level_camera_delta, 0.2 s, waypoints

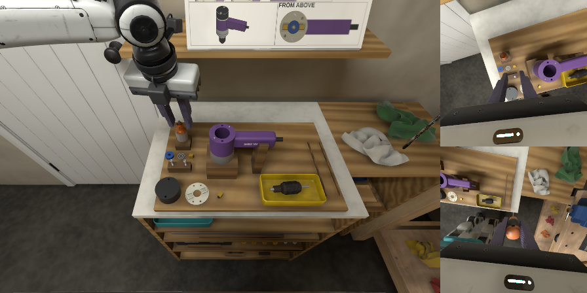R 374 170 257, 0 100 0, 100 0 0, 33. L -100 358 359, 3 98 20, 99 -1 -14, 33. Base. Head 0 52. Camera 561, 0 79 62, 100 0 0

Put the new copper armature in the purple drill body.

R500500500500499500468 L477536567501489501500 B500500500 E500499
